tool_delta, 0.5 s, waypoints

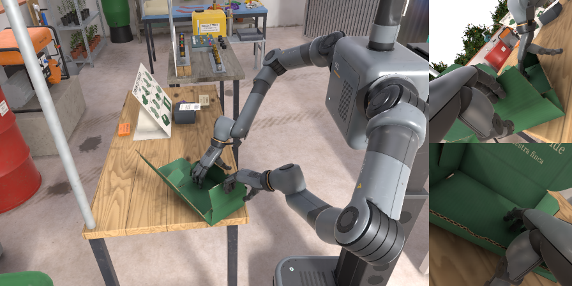R -26 832 996, 17 99 -2, -83 13 -54, 96, tips 17 -30 112, 31 123 112, 6 115 117, -20 124 110. L 59 726 788, -37 92 12, 74 38 -56, 41, tips 17 -18 123, 26 -75 125, 6 -76 125, -15 -76 121. Base. Camera 1655, -2 55 83, 100 3 0

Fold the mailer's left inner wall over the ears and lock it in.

R482531413491495499500t500499500i500500500m500509497r500500500 L497502495500500500501t500500500i500498500m500500500r500500500 B500500500
